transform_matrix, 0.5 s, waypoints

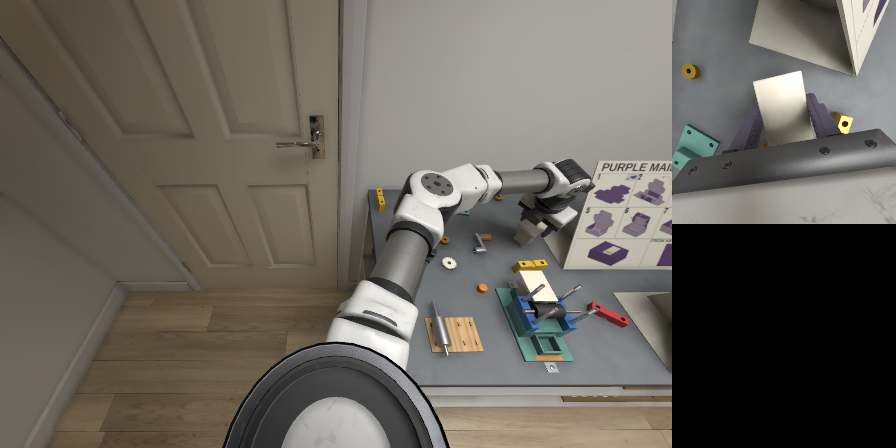R 734 -562 85, 19 -33 -92, -87 -50 0, 55. Base. Head 0 50. Camera 247 0 671, 64 0 -77, 0 -100 0
matrix: 0.458 -0.868 0.191 0.734 -0.803 -0.496 -0.330 -0.562 0.381 -0.003 -0.925 0.085; gripper: 0.055
base: 0.000 0.000 0.000
head: 0.001 0.874

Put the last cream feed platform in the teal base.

matrix: 0.686 -0.680 0.258 0.633 -0.634 -0.733 -0.247 -0.532 0.357 0.006 -0.934 0.231; gripper: 0.045
